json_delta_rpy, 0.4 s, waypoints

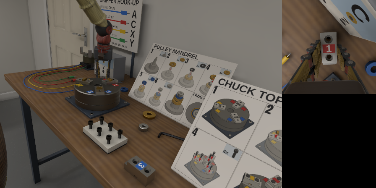R 719 -142 36, 12 6 -99, 43 -90 0, 35. Camera -149 -656 408, 87 28 -41, 35 -93 11

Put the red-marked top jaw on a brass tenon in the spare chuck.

{"arm": {"position": {"x": -4.6, "y": -6.2, "z": 148.1}, "rotation": {"roll": 0.0, "pitch": -0.2, "yaw": 0.0}, "grip": 0.00}}
